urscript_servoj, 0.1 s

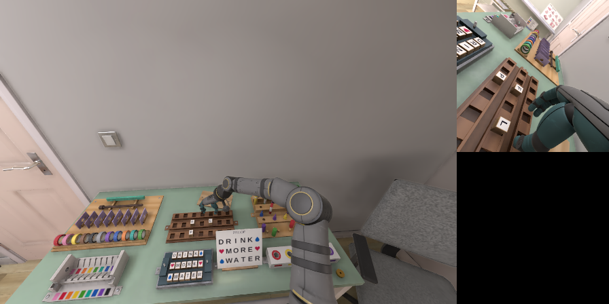R joints 28 52 56 93 -14 35 -56, 509 199 80, -1 0 -100, 27 96 -1, 43, tips 12 11 105, 18 67 105, 3 67 105. Torso joints 509. Base. Camera 29 151 723, 84 -8 -53, -9 -100 0
servoj([0.4892, 0.9120, 0.9775, 1.6219, -0.2376, 0.6067, -0.9751])
rq_move(118)
set_thumb([0.012, 0.011, 0.105])
set_index([0.018, 0.067, 0.105])
set_middle([0.003, 0.067, 0.105])
set_torso([0.509])
set_base([0.000, 0.000, 0.0000])

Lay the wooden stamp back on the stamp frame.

servoj([0.2911, 0.7762, 0.7025, 1.6087, -0.1966, 0.3699, -0.5398])
set_middle([0.003, 0.068, 0.105])
